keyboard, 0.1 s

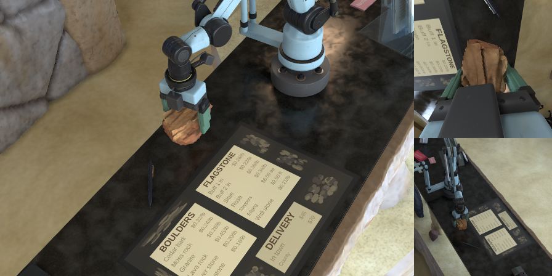R -118 907 849, 0 100 0, -86 0 51, 86. Camera 996, -6 75 65, 100 8 0

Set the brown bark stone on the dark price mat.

> x10
